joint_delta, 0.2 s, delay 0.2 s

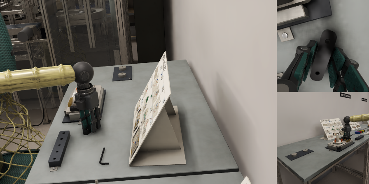R joints 93 86 82 98 -91 -85 -40, 621 -677 21, 0 0 -100, 79 -62 0, 35. Torso joints 610. Base. Camera 707 -1825 672, 10 90 -42, 99 -14 -8

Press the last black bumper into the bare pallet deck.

R502500501504500497503465 B500500500
